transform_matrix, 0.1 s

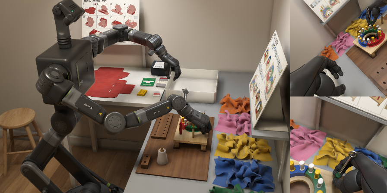R 659 11 90, 9 30 -95, 99 -13 6, 5, tips 15 36 124, 24 56 126, 7 57 126, -10 43 56, -22 42 51. L 450 337 210, 0 -1 -100, -99 16 0, 20, tips 15 -29 124, 24 -64 125, 6 -65 125, -10 -40 66, -21 -39 60. Base. Camera 766 -1459 1039, -23 86 -46, 97 23 -5
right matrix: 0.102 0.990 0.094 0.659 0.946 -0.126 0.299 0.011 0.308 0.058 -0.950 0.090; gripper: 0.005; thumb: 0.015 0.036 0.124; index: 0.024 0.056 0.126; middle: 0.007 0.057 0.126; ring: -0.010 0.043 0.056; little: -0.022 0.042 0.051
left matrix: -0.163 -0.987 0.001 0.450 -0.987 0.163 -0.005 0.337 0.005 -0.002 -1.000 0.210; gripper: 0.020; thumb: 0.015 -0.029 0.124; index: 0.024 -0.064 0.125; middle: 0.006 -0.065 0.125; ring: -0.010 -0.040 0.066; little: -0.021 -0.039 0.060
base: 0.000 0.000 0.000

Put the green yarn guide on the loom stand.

right matrix: 0.102 0.990 0.094 0.659 0.946 -0.126 0.299 0.011 0.308 0.059 -0.950 0.088; gripper: 0.000; thumb: 0.017 0.052 0.118; index: 0.022 0.048 0.123; middle: 0.006 0.047 0.121; little: -0.021 0.041 0.051
left matrix: -0.163 -0.987 0.002 0.450 -0.987 0.163 -0.005 0.337 0.004 -0.003 -1.000 0.210; little: -0.021 -0.039 0.059
